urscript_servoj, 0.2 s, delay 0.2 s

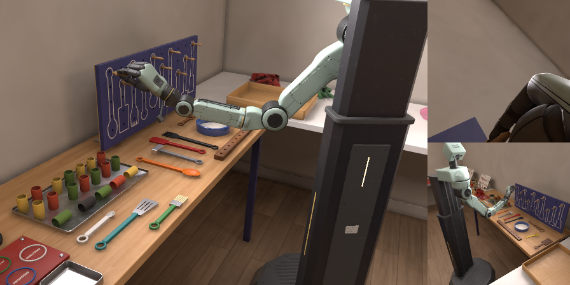R joints -81 32 67 -4 25 -32, 213 816 331, 48 88 5, -46 20 86, 0, tips 20 45 148, 23 67 150, 8 54 76, -14 52 67. Torso joints 638. Base. Camera -1281 648 744, 90 -11 -42, -10 -99 5
servoj([-1.4083, 0.5542, 1.1754, -0.0772, 0.4395, -0.5607])
rq_move(255)
set_thumb([0.020, 0.045, 0.148])
set_index([0.023, 0.067, 0.150])
set_middle([0.008, 0.054, 0.076])
set_ring([-0.014, 0.052, 0.067])
set_torso([0.638])
set_base([0.000, 0.000, 0.0000])

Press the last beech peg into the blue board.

servoj([-1.4023, 0.5756, 1.1328, -0.0856, 0.4583, -0.5497])
set_thumb([0.023, 0.057, 0.144])
set_index([0.025, 0.052, 0.145])
set_middle([0.008, 0.053, 0.077])
set_ring([-0.013, 0.051, 0.068])
set_base([0.000, 0.000, 0.0002])
